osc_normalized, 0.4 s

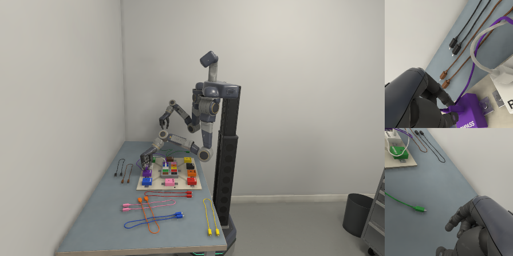R 362 -372 965, -8 12 -99, 82 57 0, 15, tips 15 26 125, 15 69 126, 6 43 74, -10 40 66, -21 39 59. L 463 214 859, -4 42 -91, -99 -16 -4, 0, tips 14 -38 124, 16 -57 126, 7 -45 63, -10 -43 56, -22 -42 50. Base. Camera 324 1445 1485, -11 -96 -27, -99 10 5

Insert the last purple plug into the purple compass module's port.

[-0.002, 0.000, 0.001, 0.000, 0.000, 0.000, 0.69, 0.000, 0.000, 0.000, 0.000, 0.000, 0.000, 0.000, 0.000, 0.000, 0.000, 0.000, 0.000, 0.000, 0.000, 0.000, -0.002, -0.001, 0.002, 0.000, 0.000, 0.000, 1.00, -0.037, 0.216, 0.105, -0.046, -0.220, 0.118, 0.000, 0.000, 0.000, 0.000, 0.000, 0.000, 0.000, 0.000, 0.000, 0.000, 0.000, 0.000]
